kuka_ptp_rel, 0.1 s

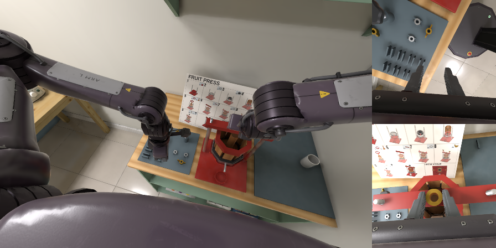R joints 125 31 -122 132 -68 -21 12, 456 -127 300, 57 -5 -82, -8 -100 0, 32. L joints 105 41 -119 129 -68 -3 100, 337 147 189, 0 0 -100, -97 -25 0, 40. Torso joints 829. Base. Head 11 54. Camera 123 15 730, 57 11 -81, 19 -98 0

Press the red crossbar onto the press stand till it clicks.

R: PTP_REL {A1 -0.15, A2 -0.06, A3 -0.08, A4 -0.06, A5 0.07, A6 -0.16, A7 -0.01}
R: GRIP(21.2)
